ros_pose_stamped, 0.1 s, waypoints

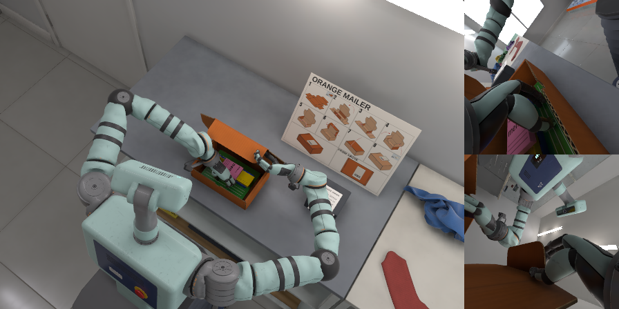R 523 -93 1035, 32 95 0, -80 26 54, 21, tips 14 26 103, 16 61 105, 4 59 105. L 437 4 848, 5 1 -100, -4 100 0, 32, tips 12 -18 105, 18 -62 105, 4 -62 105. Base. Camera -121 -403 2300, 40 27 -87, 57 -82 1
right_pose: {position: {x: 0.5234, y: -0.0933, z: 1.0353}, orientation: {x: -0.235, y: 0.666, z: 0.559, w: 0.434}}
right_gripper: {position: 0.0213}
right_thumb: {thumb_x: 0.0145, thumb_y: 0.0262, thumb_z: 0.1035}
right_index: {index_x: 0.0165, index_y: 0.0608, index_z: 0.1053}
right_middle: {middle_x: 0.0036, middle_y: 0.0594, middle_z: 0.1052}
left_pose: {position: {x: 0.4371, y: 0.0041, z: 0.8481}, orientation: {x: -0.018, y: 0.999, z: 0.002, w: 0.027}}
left_gripper: {position: 0.0317}
left_thumb: {thumb_x: 0.0122, thumb_y: -0.0177, thumb_z: 0.1048}
left_index: {index_x: 0.0177, index_y: -0.0617, index_z: 0.1051}
left_middle: {middle_x: 0.0041, middle_y: -0.0623, middle_z: 0.1055}
base: {forward: 0.0000, left: 0.0000, turn_left: 0.000}

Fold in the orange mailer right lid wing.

right_pose: {position: {x: 0.5270, y: -0.0930, z: 1.0360}, orientation: {x: -0.219, y: 0.674, z: 0.572, w: 0.412}}
right_gripper: {position: 0.0218}
right_thumb: {thumb_x: 0.0126, thumb_y: 0.0224, thumb_z: 0.1042}
right_index: {index_x: 0.0175, index_y: 0.0560, index_z: 0.1050}
right_middle: {middle_x: 0.0036, middle_y: 0.0569, middle_z: 0.1052}
left_pose: {position: {x: 0.4384, y: 0.0050, z: 0.8351}, orientation: {x: -0.018, y: 1.000, z: 0.000, w: 0.025}}
left_gripper: {position: 0.0363}
left_thumb: {thumb_x: 0.0144, thumb_y: -0.0174, thumb_z: 0.1050}
left_index: {index_x: 0.0184, index_y: -0.0692, index_z: 0.1069}
left_middle: {middle_x: 0.0039, middle_y: -0.0611, middle_z: 0.1055}
base: {forward: 0.0001, left: 0.0009, turn_left: 0.000}
